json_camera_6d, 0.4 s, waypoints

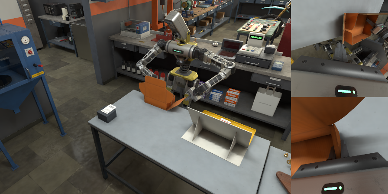R 17 11 1878, -24 95 18, -82 -30 49, 9. L 349 19 1657, -45 42 79, -50 -85 17, 0. Base. Camera 1883, -3 -83 -56
{"right": {"position": [0.017, 0.011, 1.878], "rotation": [-0.525, 0.028, -0.851, -0.816, -0.302, 0.494], "gripper": 0.009}, "left": {"position": [0.349, 0.019, 1.657], "rotation": [-0.739, 0.320, -0.592, -0.502, -0.849, 0.167], "gripper": 0.000}, "base": [0.000, 0.000, 0.000]}

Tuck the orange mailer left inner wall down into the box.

{"right": {"position": [0.017, 0.015, 1.881], "rotation": [-0.527, 0.026, -0.850, -0.813, -0.308, 0.495], "gripper": 0.008}, "left": {"position": [0.347, 0.043, 1.674], "rotation": [-0.574, 0.471, -0.670, -0.602, -0.797, -0.045], "gripper": 0.000}, "base": [0.000, 0.000, 0.000]}
